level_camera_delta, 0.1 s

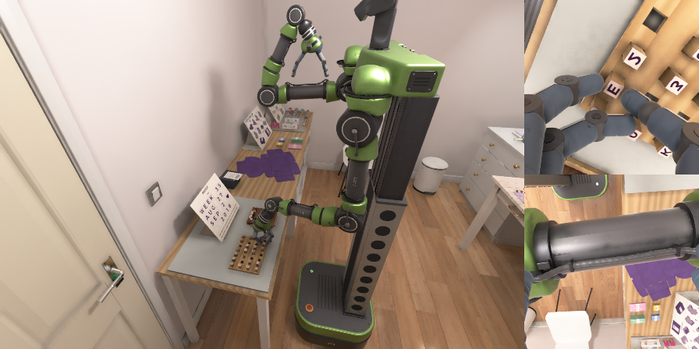R 209 244 1182, 0 100 0, -98 0 22, 126, tips 0 -75 146, 12 74 147, -12 74 147. L -26 980 853, 5 100 -1, -98 5 -21, 1, tips 0 16 145, 12 -15 146, -12 12 128. Base. Camera 1831, -2 56 83, 100 3 0

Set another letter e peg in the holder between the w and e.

R500500500 L499509500500500500499t500499500i500501500m500501500 B500500500
